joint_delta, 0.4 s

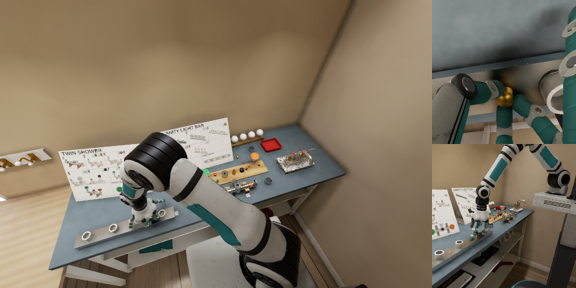R joints -47 49 102 0 29 -159, 415 386 47, 0 0 -100, -89 -45 0, 14, tips 0 -14 146, 95 -31 143, 9 13 146, -8 13 146, -89 -29 145. Torso joints 863. Base. Camera 18 165 910, 66 -21 -72, -30 -95 0

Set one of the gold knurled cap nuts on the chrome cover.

R502501499501501615486t500508496i504499497m494490494r504493496l500500500 B500500500
